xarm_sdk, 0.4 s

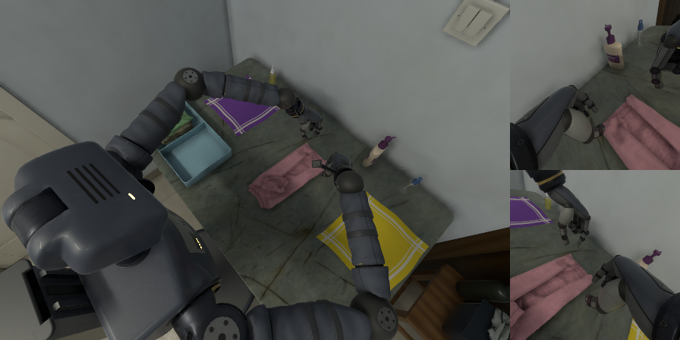R 626 -79 110, -2 26 -96, 92 38 8, 14, tips 15 26 124, 15 67 125, 6 43 75, -10 40 66, -22 39 59. L 698 64 100, -9 -23 -97, -93 37 0, 14, tips 15 -26 124, 16 -67 125, 6 -43 75, -10 -40 67, -22 -40 59. Base. Camera 189 -203 876, 27 34 -90, 76 -65 -2
right.set_servo_cartesian([626.3, -78.6, 109.7, 175.0, -14.4, 113.4])
right.set_gripper_position(126)
right.move_thumb(14.9, 26.1, 123.9)
right.move_index(15.5, 67.2, 125.0)
right.move_middle(6.3, 43.4, 74.8)
right.move_ring(-9.6, 40.0, 66.5)
right.move_little(-21.6, 39.3, 59.1)
left.set_servo_cartesian([697.8, 63.8, 100.3, -179.9, -14.3, -111.8])
left.set_gripper_position(127)
left.move_thumb(15.1, -26.1, 124.1)
left.move_index(15.5, -67.4, 125.1)
left.move_middle(6.4, -43.5, 74.8)
left.move_ring(-9.9, -40.1, 66.6)
left.move_little(-21.7, -39.6, 59.3)
base.move(0.0, 0.0, 0.0)

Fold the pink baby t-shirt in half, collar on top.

right.set_servo_cartesian([666.4, -69.5, 90.2, 177.0, -18.1, 101.9])
right.set_gripper_position(127)
right.move_thumb(15.0, 25.9, 123.9)
right.move_index(15.3, 67.4, 124.9)
right.move_middle(6.2, 43.4, 74.8)
right.move_ring(-9.6, 40.1, 66.6)
right.move_little(-21.5, 39.3, 58.9)
left.set_servo_cartesian([703.1, 63.5, 85.3, -179.6, -18.2, -104.7])
left.set_gripper_position(130)
left.move_thumb(15.2, -25.8, 124.2)
left.move_index(15.4, -67.8, 125.1)
left.move_middle(6.3, -43.4, 74.9)
left.move_ring(-9.9, -40.2, 66.7)
left.move_little(-21.6, -39.6, 59.3)
base.move(0.2, 0.0, 0.0)
